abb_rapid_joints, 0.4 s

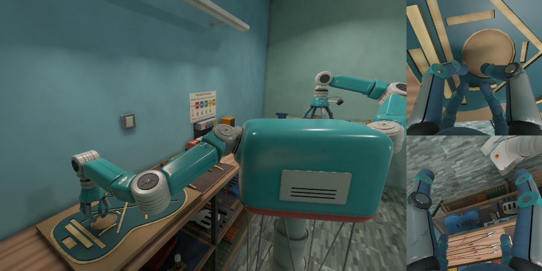R joints 104 64 -63 110 -61 103 164, 371 -196 346, 0 0 -100, 0 100 0, 126, tips 0 -73 123, 72 0 123, 0 72 123, -72 0 123. L joints -62 41 73 85 -108 99 -54, -142 735 84, -1 0 -100, 98 20 -1, 28, tips 0 21 122, 20 0 122, 0 -20 122, -20 0 122. Torso joints 466. Base. Camera -662 253 556, 95 14 -28, 14 -99 -2
T_ROB_R: MoveAbsJ [103.7,63.9,-63.4,109.9,-61.4,103.2,163.8], vmax, fine, tool0;
T_ROB_R: g_MoveTo 126.1;
T_ROB_R: Set_thumb [0.0,-72.6,123.2];
T_ROB_R: Set_index [72.4,0.0,123.3];
T_ROB_R: Set_middle [0.0,72.4,123.3];
T_ROB_R: Set_ring [-72.4,0.0,123.3];
T_ROB_L: MoveAbsJ [-61.9,41.0,72.8,85.3,-107.8,99.2,-54.0], vmax, fine, tool0;
T_ROB_L: g_MoveTo 27.5;
T_ROB_L: Set_thumb [0.0,21.0,122.2];
T_ROB_L: Set_index [20.5,0.0,122.2];
T_ROB_L: Set_middle [0.0,-19.9,122.2];
T_ROB_L: Set_ring [-20.0,0.0,122.3];
Set_torso [466.1];
Set_base [0.0,0.0,0.0];

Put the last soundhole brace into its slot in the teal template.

T_ROB_L: MoveAbsJ [-57.9,42.7,68.6,99.7,-107.3,102.2,-44.5], vmax, fine, tool0;
T_ROB_L: g_MoveTo 24.7;
T_ROB_L: Set_thumb [0.0,20.2,123.4];
T_ROB_L: Set_index [19.8,0.0,123.2];
T_ROB_L: Set_middle [0.0,-19.7,123.3];
T_ROB_L: Set_ring [-20.1,0.0,123.2];
Set_base [0.2,0.0,0.0];
